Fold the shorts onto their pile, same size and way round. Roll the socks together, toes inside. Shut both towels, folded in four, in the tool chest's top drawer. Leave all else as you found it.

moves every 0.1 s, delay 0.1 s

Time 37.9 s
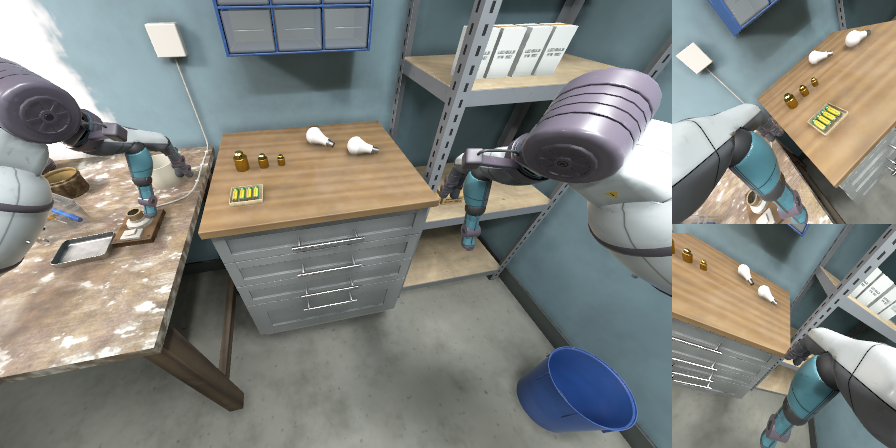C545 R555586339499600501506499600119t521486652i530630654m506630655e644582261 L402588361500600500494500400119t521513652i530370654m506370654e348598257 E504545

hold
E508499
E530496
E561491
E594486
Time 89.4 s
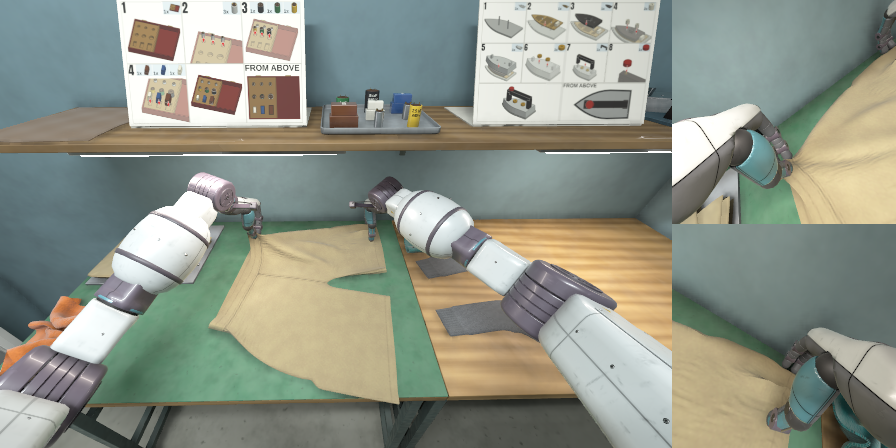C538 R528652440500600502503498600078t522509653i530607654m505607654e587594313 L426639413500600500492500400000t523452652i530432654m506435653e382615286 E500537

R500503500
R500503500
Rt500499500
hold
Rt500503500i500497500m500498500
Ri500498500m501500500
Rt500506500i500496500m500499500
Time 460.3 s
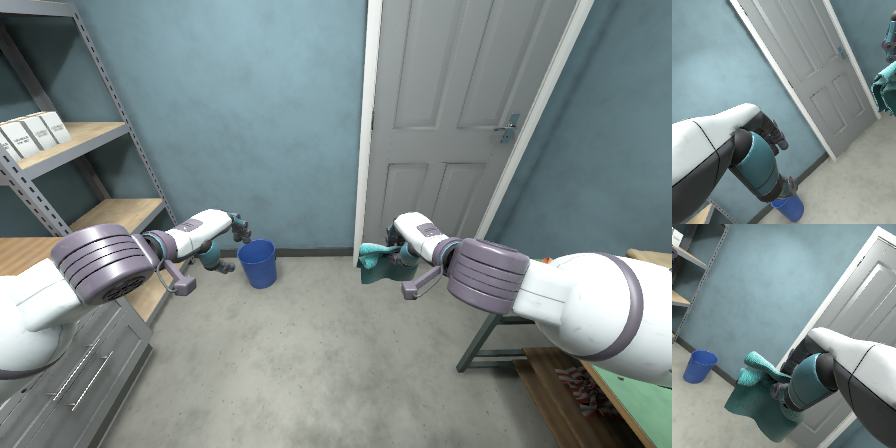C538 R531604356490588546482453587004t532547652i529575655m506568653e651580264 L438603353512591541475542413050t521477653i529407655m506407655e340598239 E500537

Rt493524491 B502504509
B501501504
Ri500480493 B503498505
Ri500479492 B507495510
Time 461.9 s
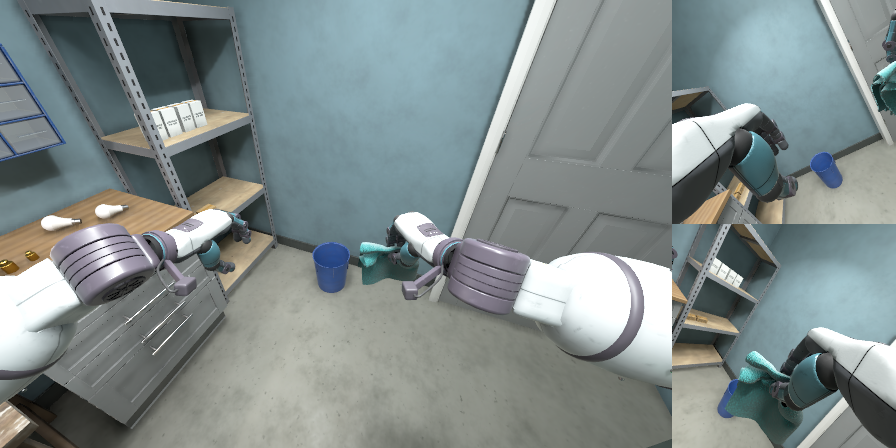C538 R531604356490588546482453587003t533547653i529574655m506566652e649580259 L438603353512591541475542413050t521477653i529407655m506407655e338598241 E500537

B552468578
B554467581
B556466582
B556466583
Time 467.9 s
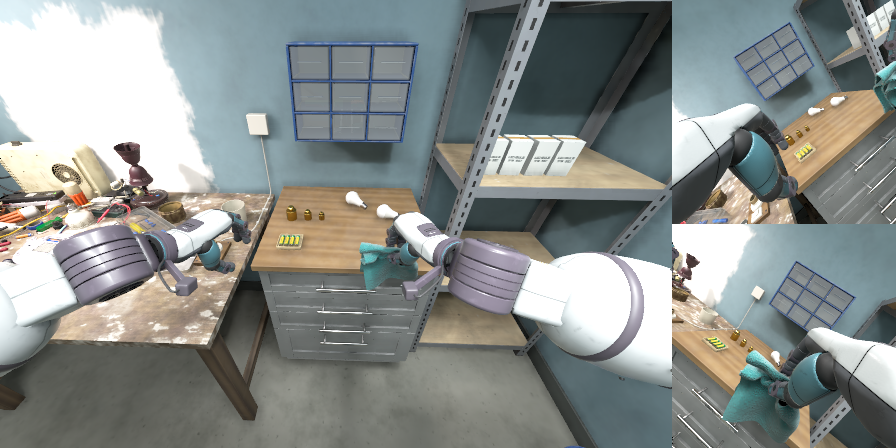C538 R531604356490588546481453586002t535547654i530573656m506564653e649580265 L438603353511591541475542413050t521477653i529407655m506407655e332579241 E500537

Le496484502
L501500500i500502500m500501500e497485503
L510512501505499499500e501504503
L521528503512499497500t500496500i500504500m500502500
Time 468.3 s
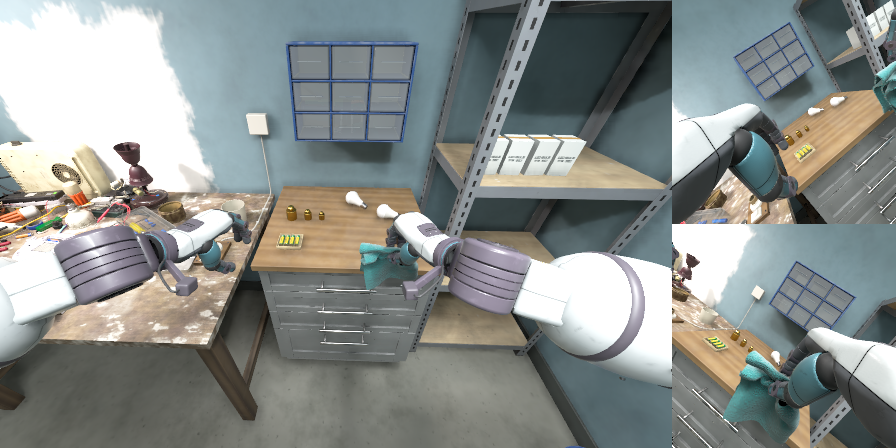C538 R531604356490588546481453586002t535547654i530573656m506564653e649580265 L438603354512590542475543413049t521477653i529408655m506408655e330573242 E500537

L530539504516499495500t500499500i500501500
L532540504518498495500t500498500i500502500
L532540504518497495500i500499500
L531540503518497496500e535570488
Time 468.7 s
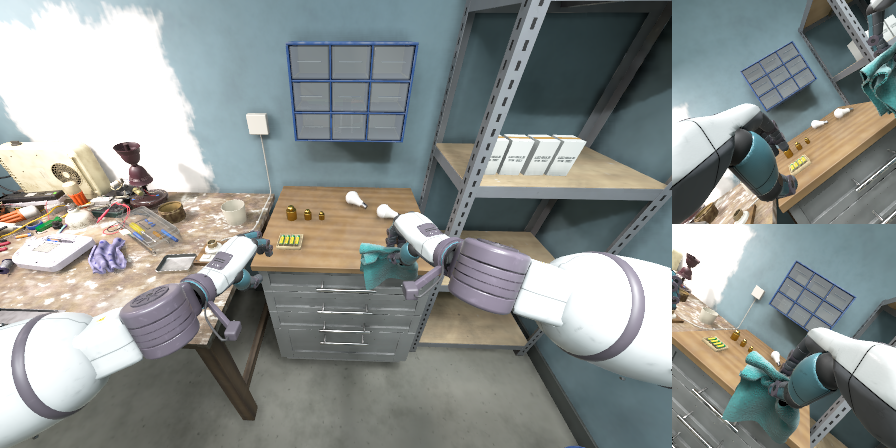C538 R531604356490588546481453586002t535547654i530573656m506564653e649580265 L451619356516577561480563425045t521475653i529410655m506409655e337592242 E500537

Rt489515495 L531540502517498496500
L530539502515499496500
L529538502514498497500e543558479
L528538502514498497500e545552480
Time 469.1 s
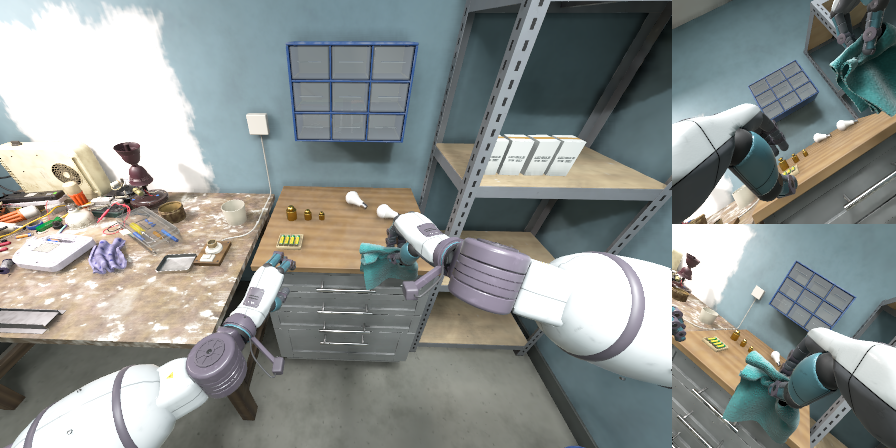C538 R531604356490588546481453586002t535547654i530573656m506564653e649580265 L465635358519560578486580442045t521475653i529409655m506409655e353620236 E500537

L528538502514498497500e546546482
L528538502514499497500e544539488
L529537502514499497500e541531496
L529537502514498497500e539525506
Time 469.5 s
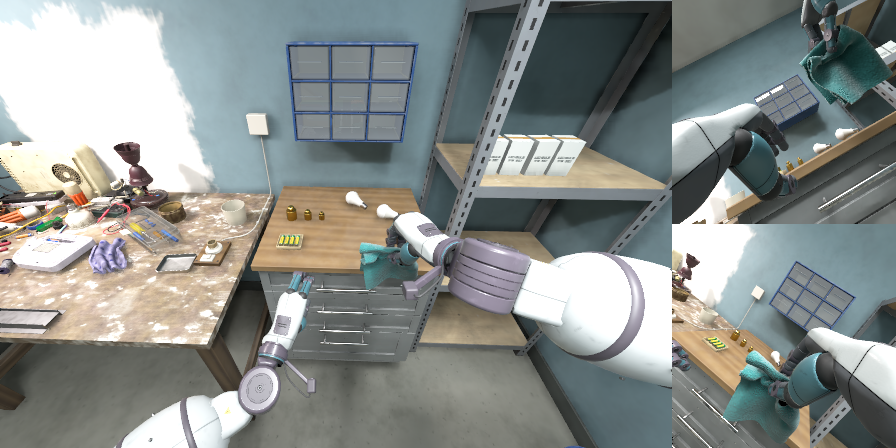C538 R531604356490588546481453586002t535547654i530573656m506564653e649580265 L477650359519542589491591459045t521475653i529409655m506409655e372640229 E500537

L526532505512499497500e534518513
L521527510509500498500
L517523513507499499500
L516523513507499499500
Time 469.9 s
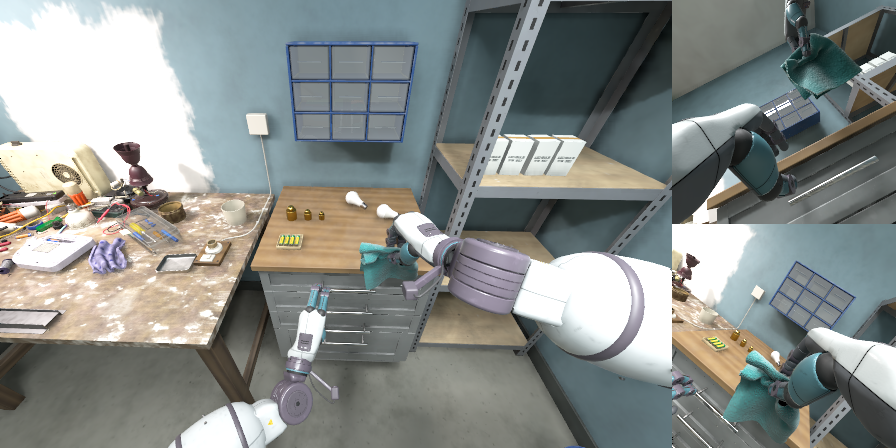C538 R531604356490588546481453586002t535547654i530573656m506564653e649580265 L487663362519525595495597475045t521475653i529409655m506409655e387649234 E500537

L516523513507499499500
L517523514507499499500
L512516510505500499500
L505506504
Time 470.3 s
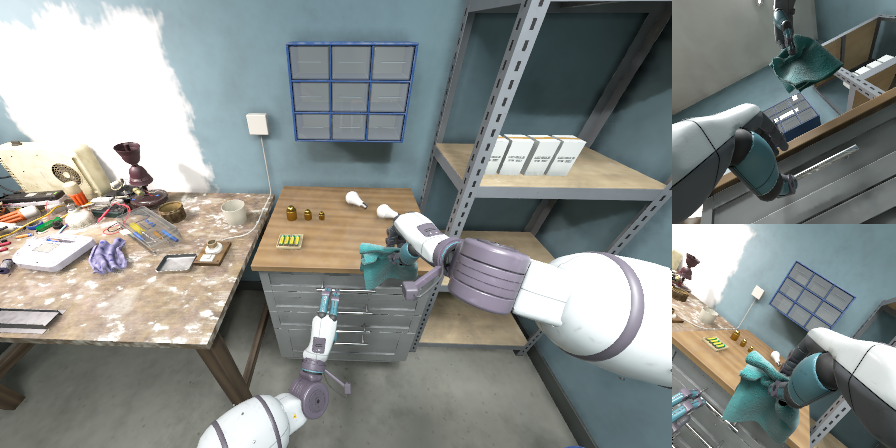C538 R531604356490588546481453586002t535547654i530573656m506564653e649580265 L495672368519514597497599486045t521475653i529409655m506409655e400652242 E500537

hold
hold
hold
hold
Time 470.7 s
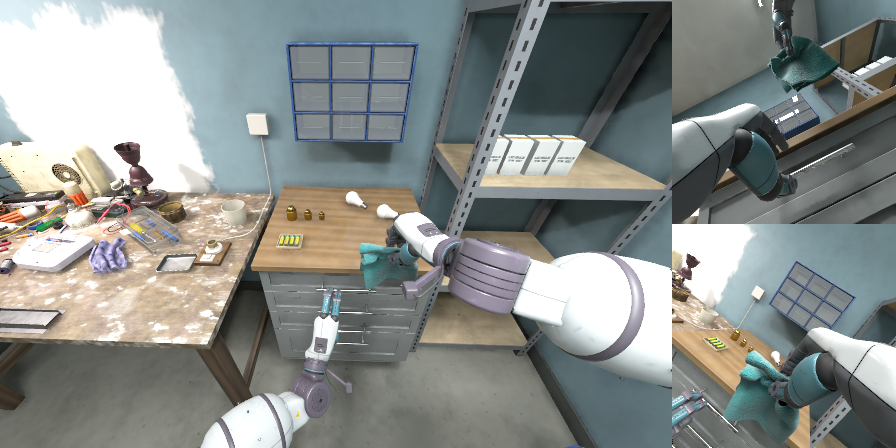C538 R531604356490588546481453586002t535547654i530573656m506564653e649580265 L495673368519514597497599487045t521475653i529409655m506409655e402653244 E500537

hold
R500501501 L499501501
hold
R499500500 L499500501
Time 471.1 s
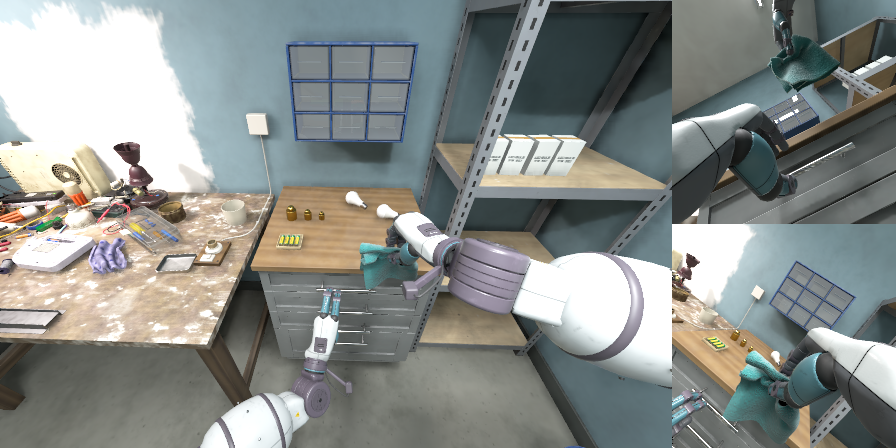C538 R531604356490588546481453586002t535547654i530573656m506564653e649580265 L495673368519514597497599486045t521475653i529409655m506409655e402653244 E500537

hold
hold
hold
hold
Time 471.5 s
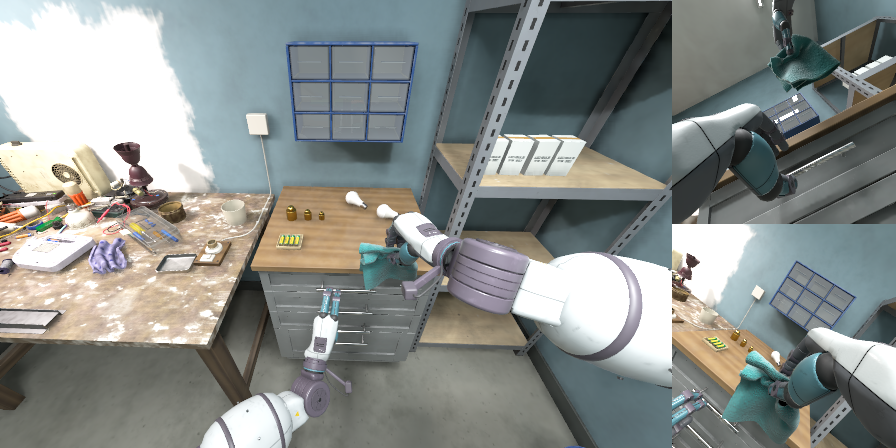C538 R531604356490588546481453586002t535547654i530573656m506564653e649580265 L495673368519514597497599486045t521475653i529409655m506409655e402652244 E500537

hold
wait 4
L503502507500498500500t500497500i500504500m500504500
L506505514500496500500t500496500
L507506518500496500500t500500501i500501500m500501500
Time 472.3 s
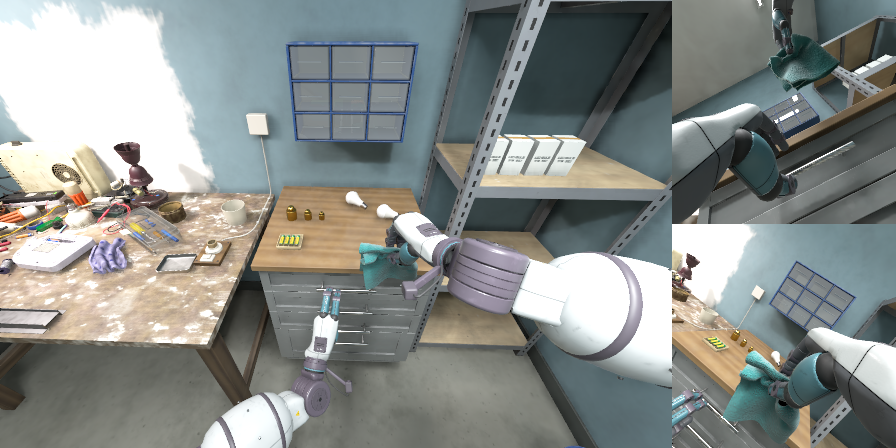C538 R531604356490588546481453586002t535547654i530573656m506564653e649580266 L495674370518514597497599486044t521475653i529410655m506410655e403653245 E500537

L506506518499497500500t500496499i500503499m500501499
L504504515t499500500i500501500m500501500
L502502512t500498500i500502500m500501500
L501501511t500495499i500504499m500502500
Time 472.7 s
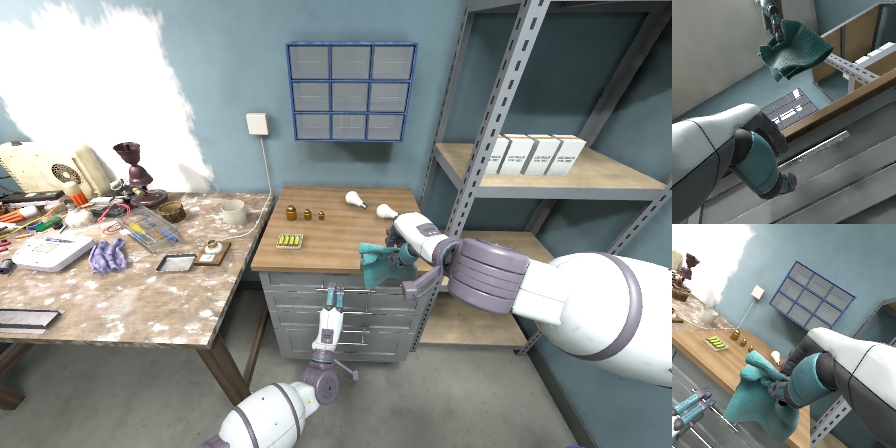C538 R531604356490588546481453586002t535547654i530573656m506564653e649580265 L497676377514514598498599486037t522471653i529414654m506413654e411654249 E500537

L501501511t500499500i501500500m500501500
L502502511
L502502510i500498501
L501500506
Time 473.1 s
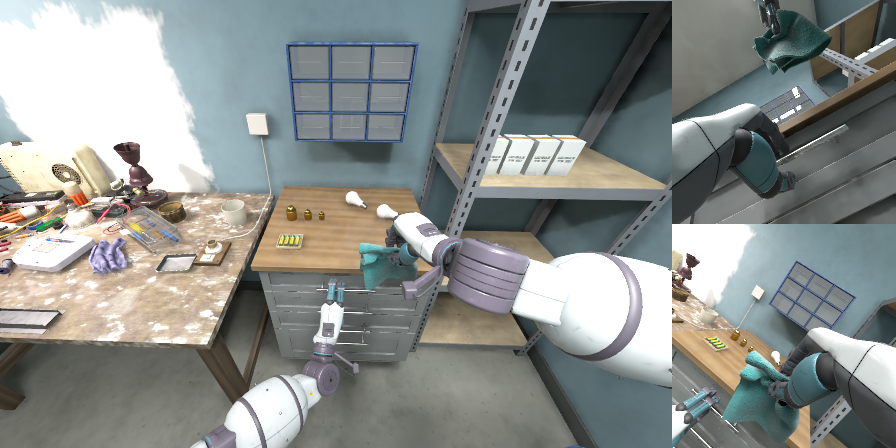C538 R531604356490588546481453586002t535547654i530573656m506564653e649580265 L498677382514514598498599486035t521469653i530415654m506414654e413653253 E500537

hold
hold
hold
hold
hold
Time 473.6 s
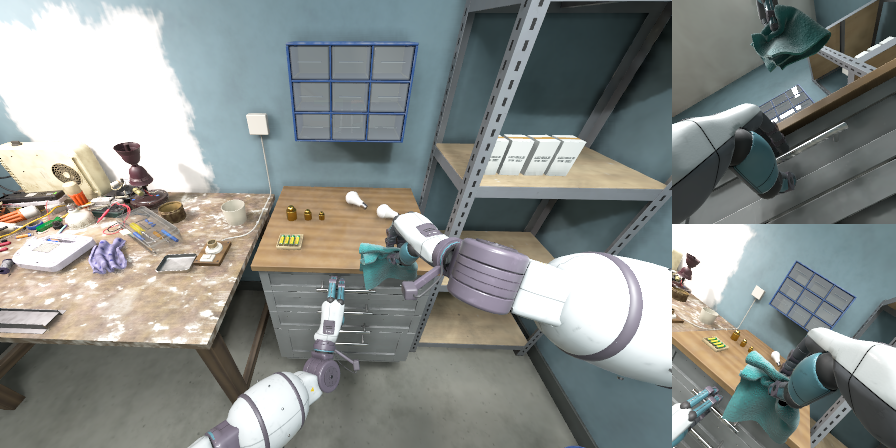C538 R531604356490588546481453586002t535547654i530573656m506564653e649580265 L498677383514514598498599486036t521470653i530414655m506414654e414653254 E500537

Lt500497500i500505499m500503500
Lt500495500i500507499m500505500
Li500506500
Lt500496500i500504500m500505500
Lt500497500i500504500m500505500
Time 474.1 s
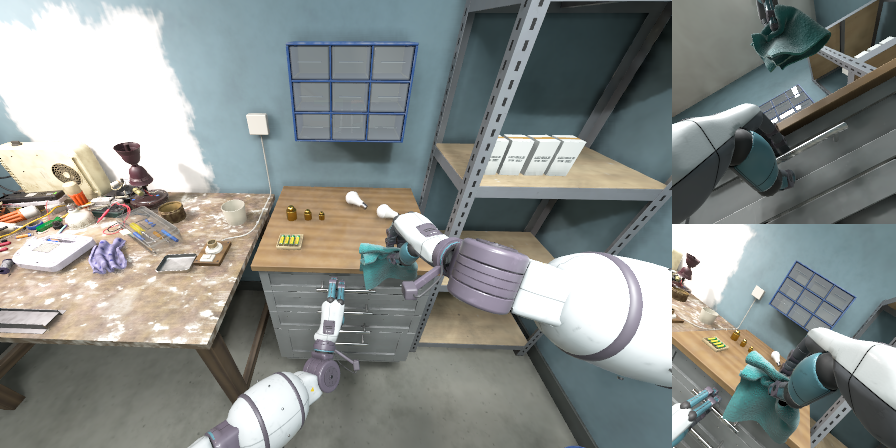C538 R531604356490588546481453586002t535547654i530573656m506564653e649580265 L498677383514514598498599486026t521466653i530420655m506419654e414653254 E500537

Lt500497500i500505500m500505500
Lt500496500m500505500
Lt500496500i500505500m500505500
Lt500496500i500505500m500505500
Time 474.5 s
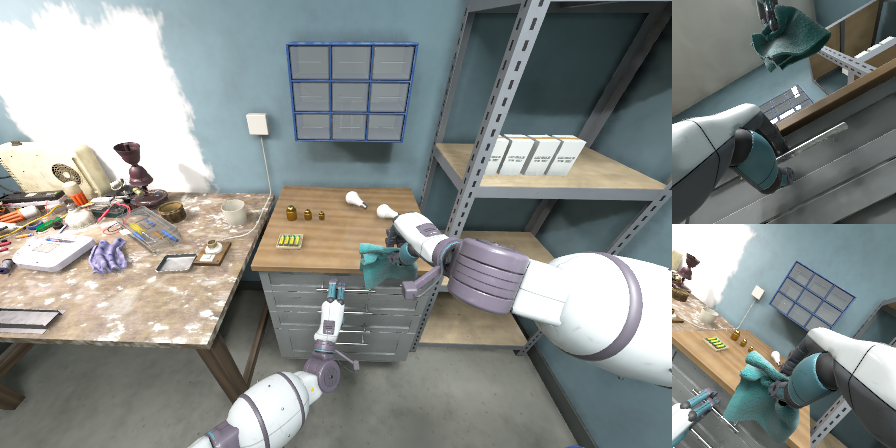C538 R531604356490588546481453586002t535547654i530573656m506564653e649580265 L498677383514514598498599486017t522462653i530425655m506425654e414653254 E500537

Lt500496500i500505500m500505500
Lt500496500i500505500m500505500
Lt500496500i500505500m500505500
Lt500496500i500505500m500505500
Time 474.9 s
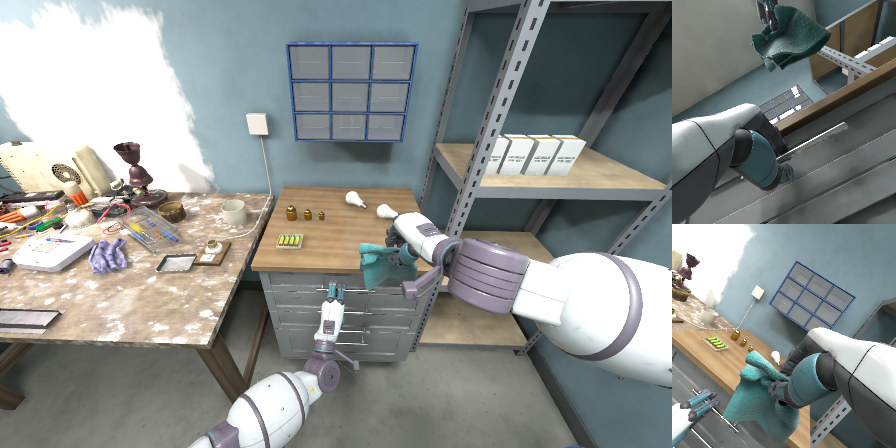C538 R531604356490588546481453586002t535547654i530573656m506564653e649580265 L498677383514514598498599486005t522457653i530432655m506432655e414653254 E500537

Lt500496500m500504500
Lt499496500i500501500
L500501500t499496500
Lt500495500
